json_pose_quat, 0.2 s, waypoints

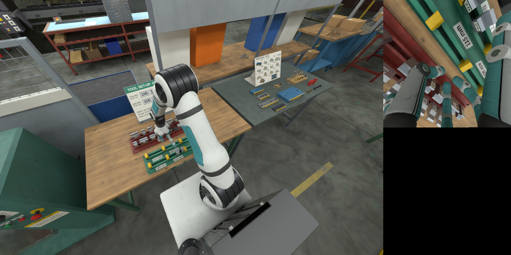R 554 72 97, -1 0 -100, 1 100 0, 24, tips 0 -20 146, 112 -36 130, 12 16 146, -12 16 146, -112 -36 129. Camera 9 151 877, 54 -30 -79, -49 -87 0
{"arm": {"position": [0.554, 0.072, 0.097], "rotation": [0.003, -0.004, -1.000, 0.000], "gripper": 0.024, "thumb": [0.000, -0.020, 0.146], "index": [0.112, -0.036, 0.130], "middle": [0.012, 0.016, 0.146], "ring": [-0.012, 0.016, 0.146], "little": [-0.112, -0.036, 0.129]}}

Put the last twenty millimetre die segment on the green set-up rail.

{"arm": {"position": [0.600, 0.086, 0.096], "rotation": [0.000, -0.005, -1.000, -0.001], "gripper": 0.025, "thumb": [0.000, -0.021, 0.146], "index": [0.113, -0.036, 0.130], "ring": [-0.012, 0.016, 0.147], "little": [-0.113, -0.036, 0.129]}}
